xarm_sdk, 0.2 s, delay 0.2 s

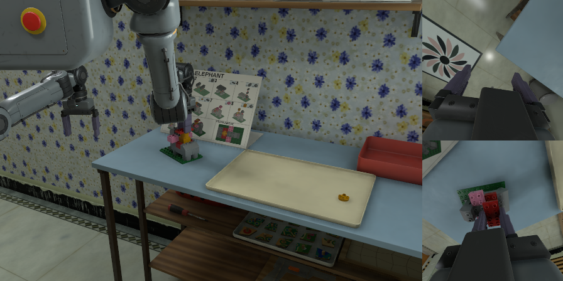R 537 -228 119, 0 0 -100, -73 -69 0, 31. L 446 125 131, 0 0 -100, 0 -100 0, 94. Base. Camera -807 -444 626, 92 8 -38, 8 -100 -1
right.set_servo_cartesian([537.4, -227.9, 119.1, 179.9, -0.1, -46.6])
right.set_gripper_position(277)
left.set_servo_cartesian([446.0, 125.4, 130.8, -180.0, 0.0, 0.0])
left.set_gripper_position(850)
base.move(0.0, 0.0, 0.0)

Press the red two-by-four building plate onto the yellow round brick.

right.set_servo_cartesian([536.4, -227.8, 111.6, 179.9, -0.1, -46.6])
right.set_gripper_position(0)
left.set_servo_cartesian([445.9, 125.5, 130.8, -180.0, 0.0, 0.0])
base.move(0.0, -0.1, 0.0)
